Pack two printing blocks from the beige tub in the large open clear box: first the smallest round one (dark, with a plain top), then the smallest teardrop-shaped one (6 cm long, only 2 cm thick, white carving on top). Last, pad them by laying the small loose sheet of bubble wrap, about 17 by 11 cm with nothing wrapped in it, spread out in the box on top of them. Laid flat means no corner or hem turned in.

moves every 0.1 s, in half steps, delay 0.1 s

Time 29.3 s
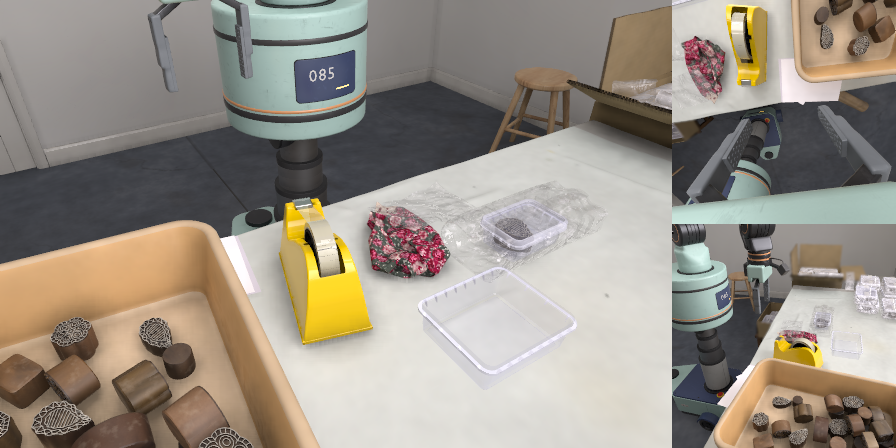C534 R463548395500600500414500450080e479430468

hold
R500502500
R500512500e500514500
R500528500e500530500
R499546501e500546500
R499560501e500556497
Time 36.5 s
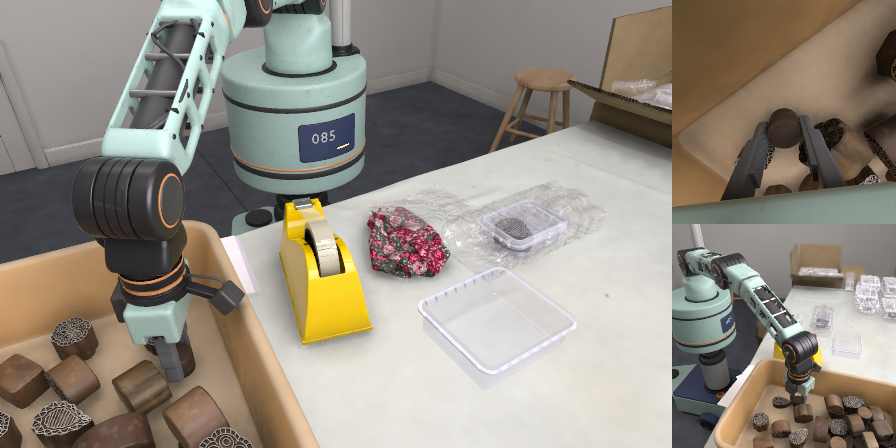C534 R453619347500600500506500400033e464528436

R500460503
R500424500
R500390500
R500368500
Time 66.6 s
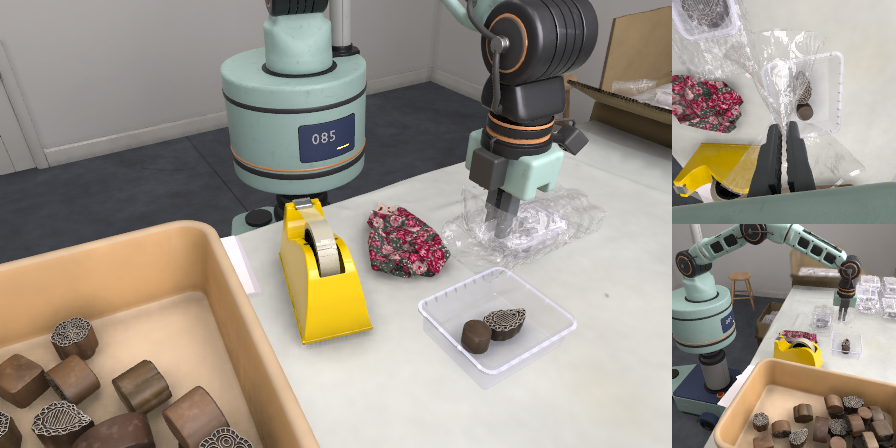C534 R546591366500600501552501415005e508502447

R506532470
R504524487
R501514496
hold
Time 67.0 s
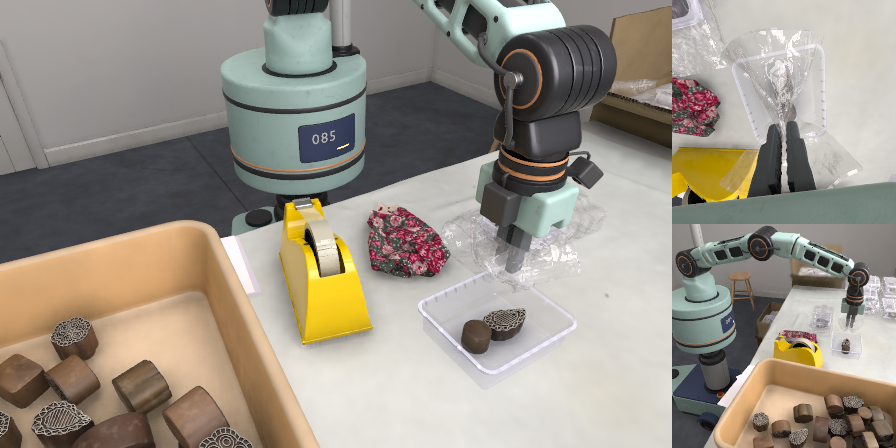C534 R548596359500600500552500414005e511514443

hold
hold
R499520501
R497540500
R497554500
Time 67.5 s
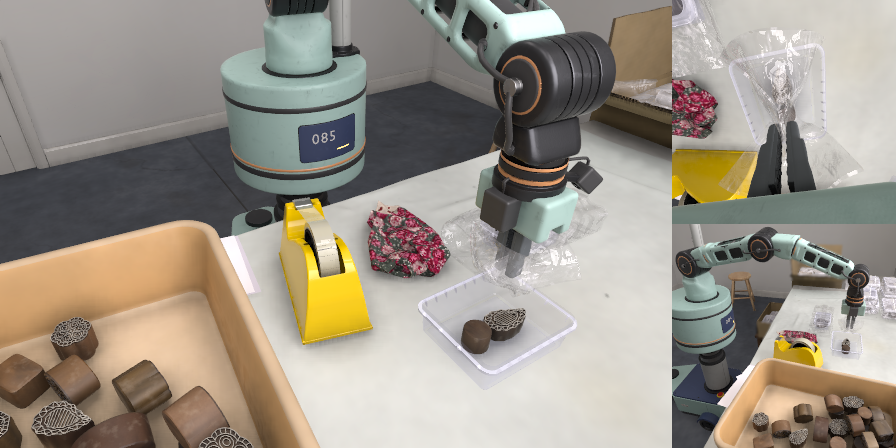C534 R548597359500600500552500414005e511515443

R497554500
R499546501
R499542501
R497538503
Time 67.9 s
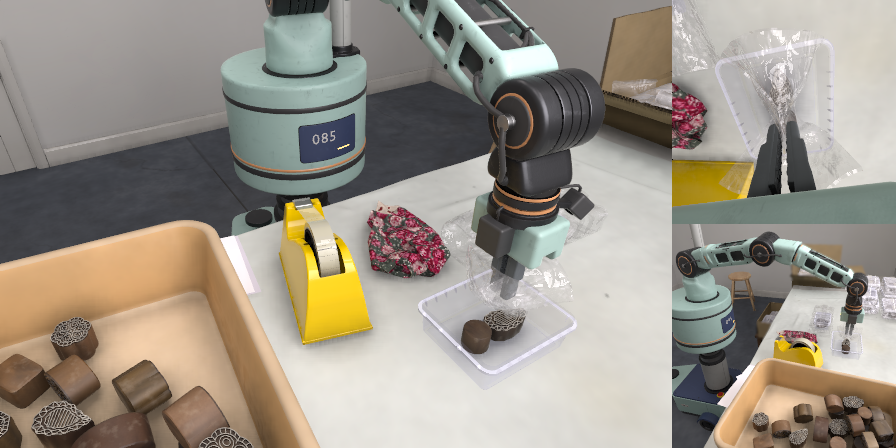C534 R548606359500600500552500414005e511519442

R500532500
R500524500
R503512500
hold
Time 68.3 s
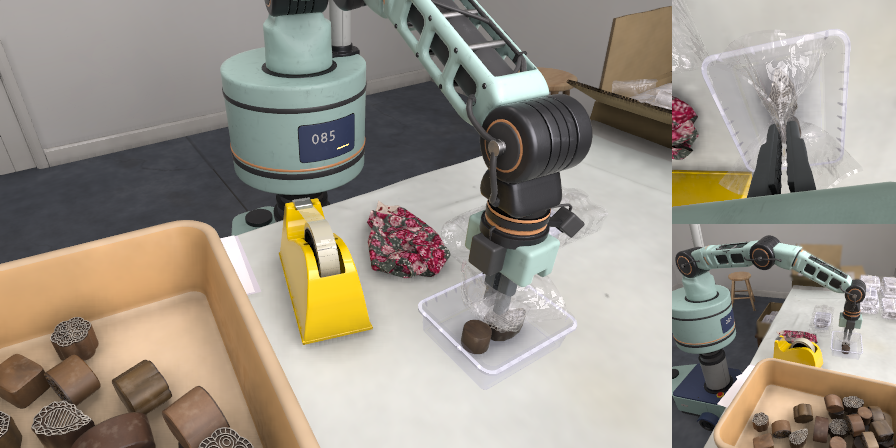C534 R547612359500600500552500414005e511522441

R503500500
hold
R499498501500502500500
hold
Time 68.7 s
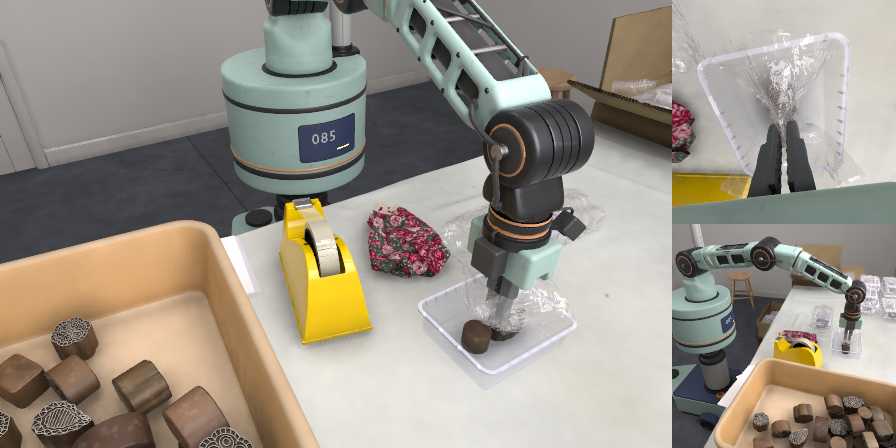C534 R548612359500600500552500414005e511523441

hold
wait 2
R499498501500500500540
R499498501500500500540
R500498500500500500540
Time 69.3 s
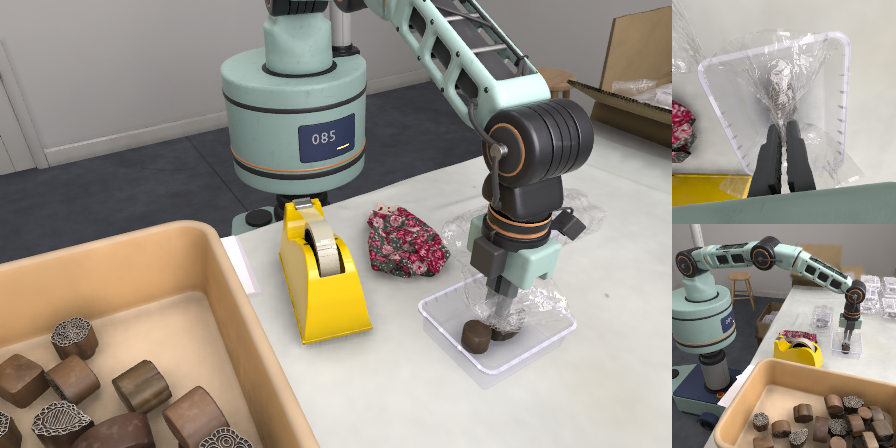C534 R547612359500600500551500414005e511523441

R500500500500500500540
R500500500500500500540
R500500500500500500522
hold
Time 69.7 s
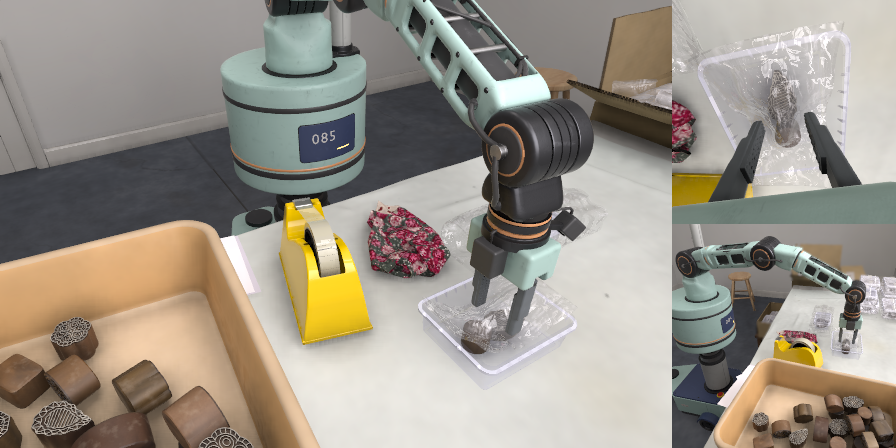C534 R547612359500600500551500414048e511523441

hold
R499494501
R499476501
R500456500
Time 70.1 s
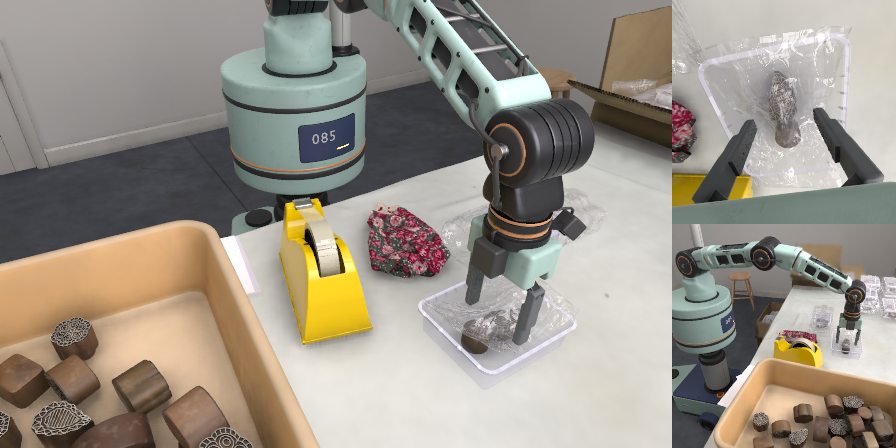C534 R548612359500600500551500414068e511523441

R499438499
R497426500
R497410500
R499398501
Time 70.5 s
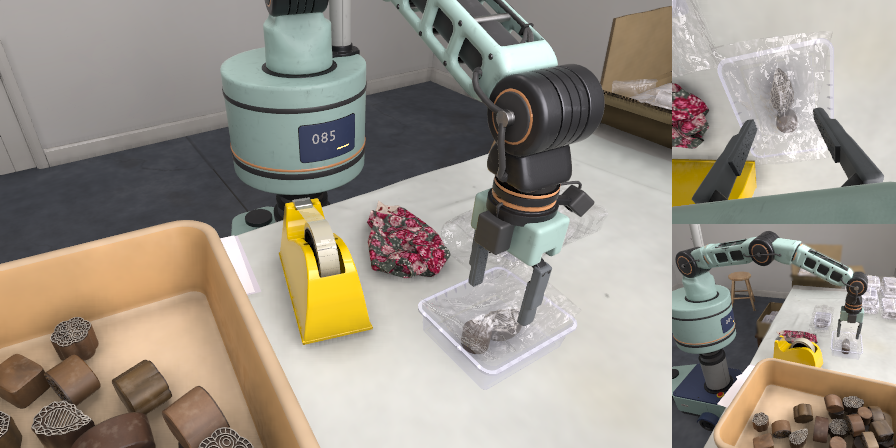C534 R547602359500600500551500414068e511518442

R500394500
R501404501
R501422501
R503444503
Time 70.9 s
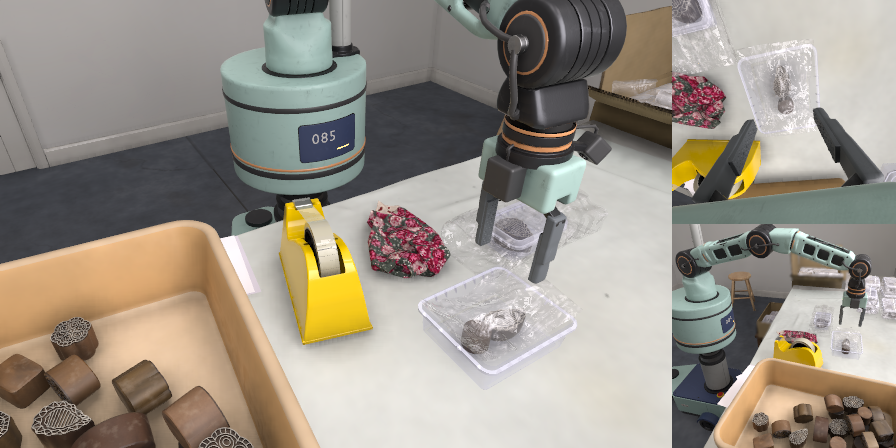C534 R547587359500600500551500414068e510511444

R501464501
hold
hold
R499498501
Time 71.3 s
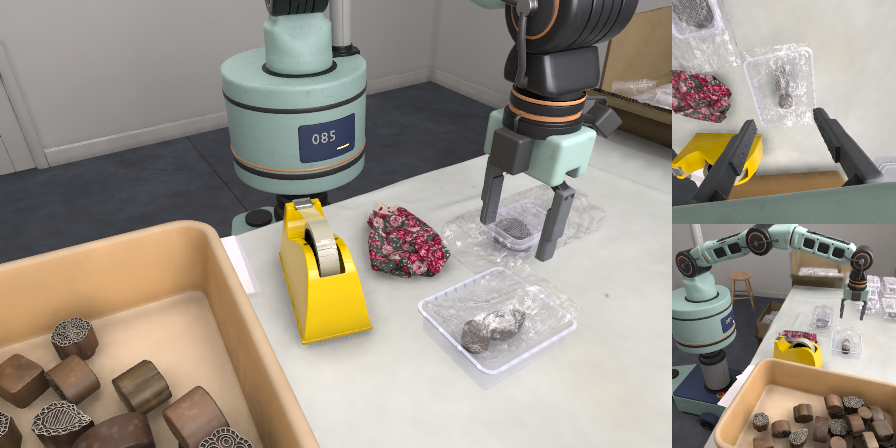C534 R548581359500600500551500414068e510509445

hold
hold
hold
hold
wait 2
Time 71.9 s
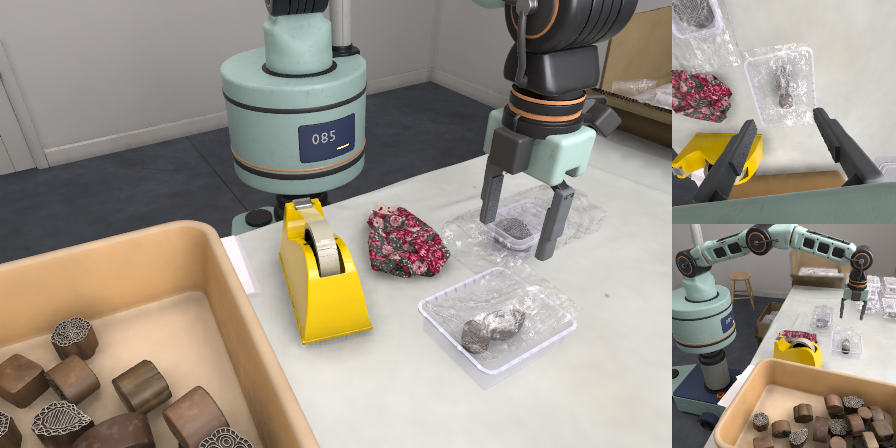C534 R548581359500600500551500414068e510509445

hold
R499498501
hold
hold
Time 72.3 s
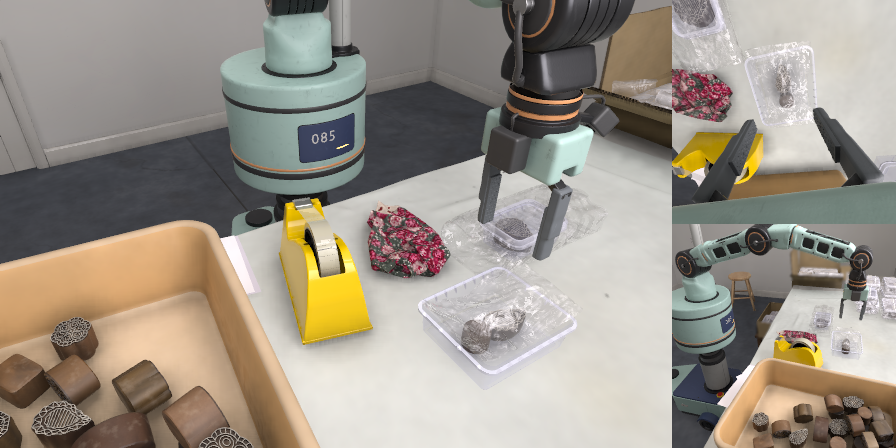C534 R547581359500600500551500414068e510508445

hold
hold
hold
hold
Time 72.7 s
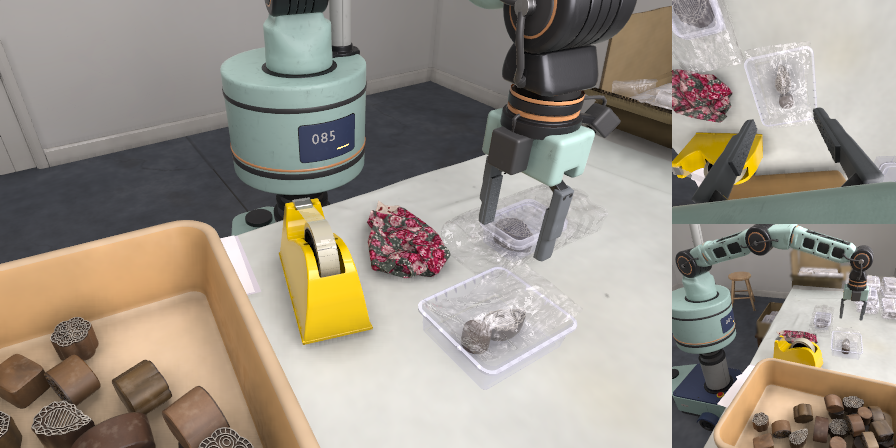C534 R547581359500600500551500414068e510508445

hold
hold
hold
R500498500
done
